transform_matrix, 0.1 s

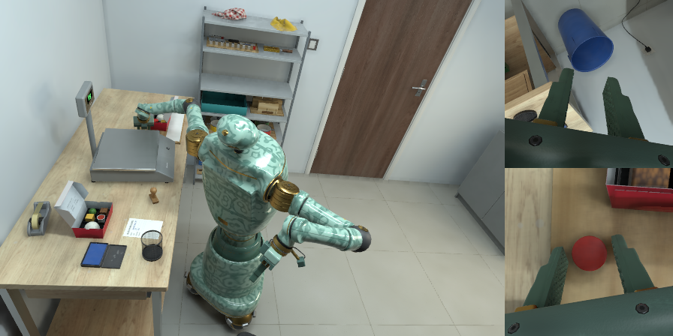R -29 -813 34, -26 -39 -88, -83 56 0, 45. L 432 358 233, 51 -21 -83, 85 22 47, 31. Base. Camera 1035 637 1157, -68 -42 -60, -61 78 15
right matrix: -0.490 -0.832 -0.262 -0.029 -0.737 0.555 -0.386 -0.813 0.467 0.004 -0.884 0.034; gripper: 0.045
left matrix: -0.089 0.853 0.514 0.432 0.952 0.224 -0.207 0.358 -0.291 0.472 -0.832 0.233; gripper: 0.031
base: 0.000 0.000 0.000

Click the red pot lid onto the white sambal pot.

right matrix: -0.487 -0.834 -0.261 -0.031 -0.738 0.552 -0.388 -0.816 0.468 0.003 -0.884 0.027
left matrix: -0.089 0.853 0.515 0.432 0.952 0.224 -0.207 0.358 -0.291 0.472 -0.832 0.233
